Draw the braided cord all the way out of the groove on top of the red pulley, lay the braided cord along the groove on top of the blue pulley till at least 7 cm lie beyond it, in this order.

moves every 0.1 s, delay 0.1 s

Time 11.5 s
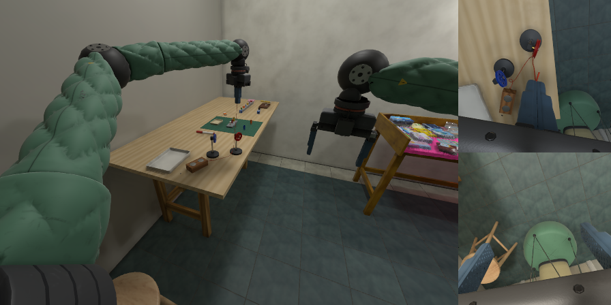C530 R570564355500600500586500450110e664525272 L509554466500600500572500431000e413507382

hold
hold
hold
hold
hold
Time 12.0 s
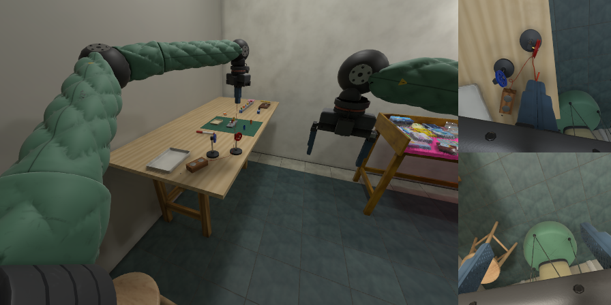C530 R570564355500600500586500450110e664525272 L509554466500600500572500431000e413507382

L494494496500499500500
L486489492500497500500
L475483487500493500500
L467480481500489500500e476498491
L460481476500486500500e468499487
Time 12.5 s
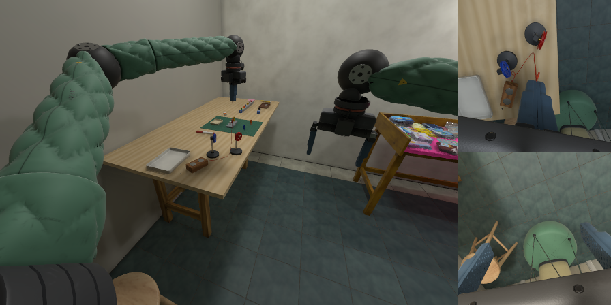C530 R570564355500600500586500450110e663525272 L501550462500600500577500436000e407507380

L457485473500484500500e465502486
L457492473500482500500e463507485
L460500475500482500500e466510487
L467516479499483500500e471515490
L476532485499485500500e479518495
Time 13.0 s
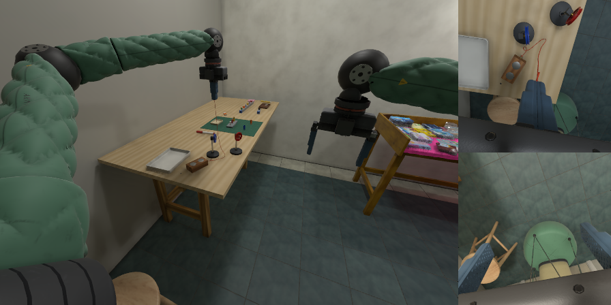C530 R571564355500600500586500450110e664525272 L480546450500600501592500461000e385508370

L489545493499488501500e491519502
L498549499500491501500e500517507
L504551501500493500500e505515509
R501499498 L504552502500494500500
L503548504500494500500
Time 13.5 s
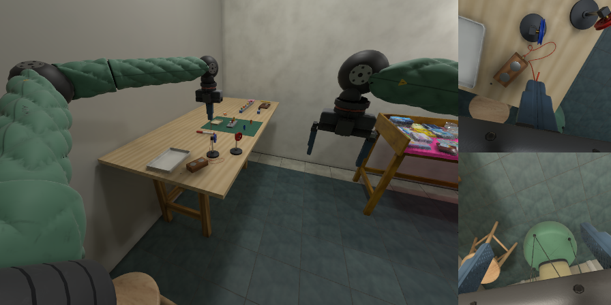C530 R571564355500600500586500450110e664525272 L477571449500600500598500479000e377517369

L503542505500495500500
L503532509501497500500e511520513
L504521512501498499500
L503511515
L503505514500499500500
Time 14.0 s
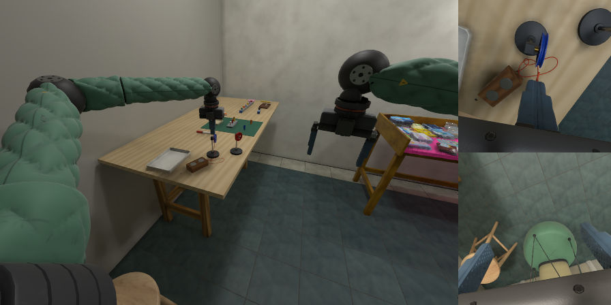C530 R571564355500600500586500450110e664525272 L478589454500600500599500485000e379525373

L502500508
hold
hold
L500498498
hold
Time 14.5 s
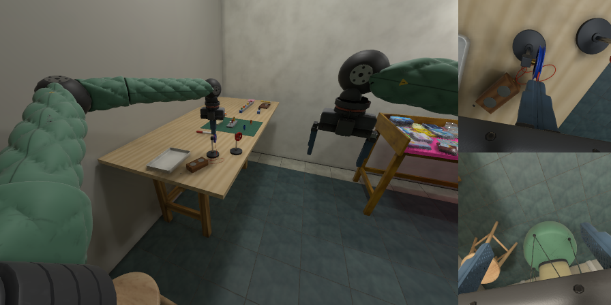C530 R571564355500600500586500450110e664525272 L479590457500600500599500486000e382526375

hold
L501499499
hold
hold
L500498499
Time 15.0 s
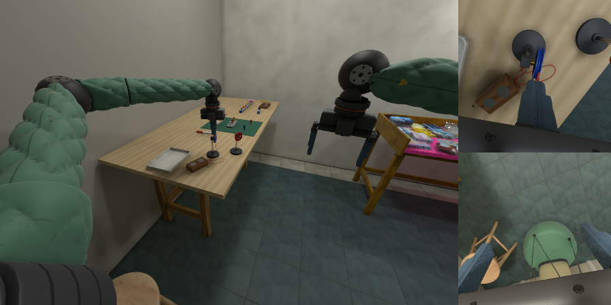C530 R571564355500600500586500450110e664525272 L479591457500600500599500486000e382526375

hold
hold
L500498498
L497498498
L494498498
L496498502
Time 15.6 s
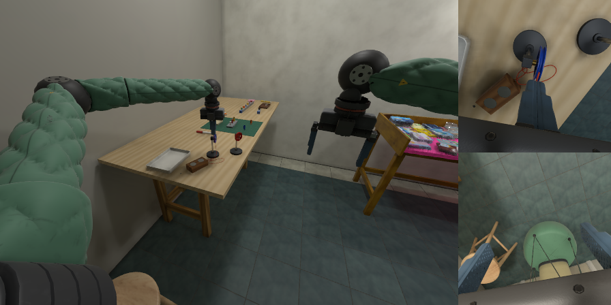C530 R571564355500600500586500450110e664525272 L478591457500600500599500486000e382526374

L499498506
L502499510
L502499511
L503498511
L502498511
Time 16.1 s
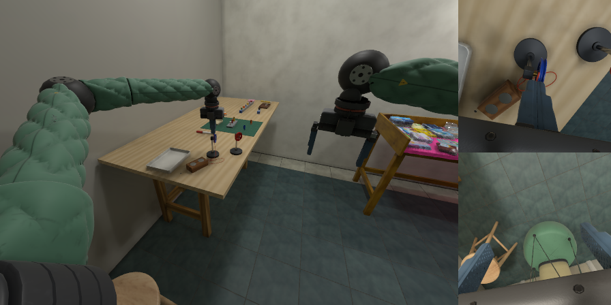C530 R571564355500600500586500450110e664525272 L478591462500600500599500486000e384526376

L502499511
L502500512e518500509
L504500513e521499510
L504500514e521500510
L504502514
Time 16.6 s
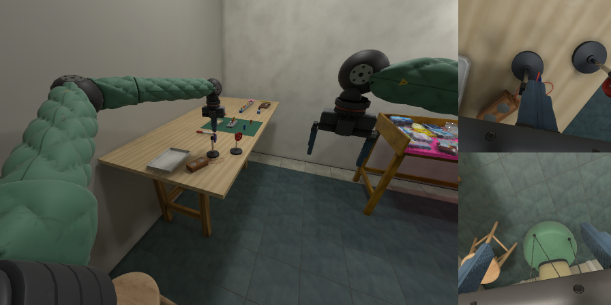C530 R571564355500600500586500450110e664525272 L479592469500600500599500486000e389525378

L503504513
L503507511
L502509509
L502510506
L502512504
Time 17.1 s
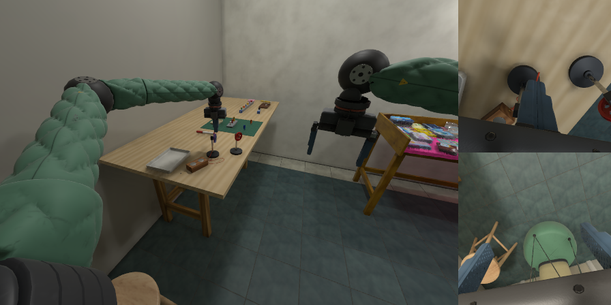C530 R571564355500600500586500450110e664525271 L480596475500600500599500486000e395527381

L501514503
L501513503
L501512503e514506507
L501513503
L501513503
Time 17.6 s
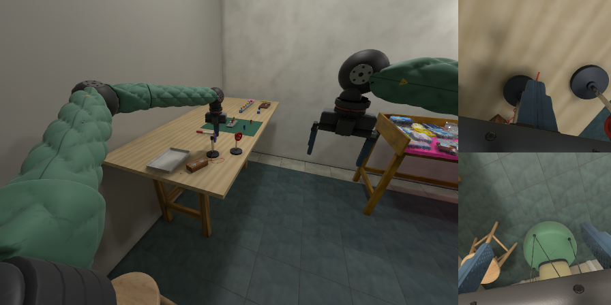C530 R571564355500600500586500450110e664525271 L481604478500600500599500486000e397530383

L501514503
L501513503
L501514503
L501513503
L502512503
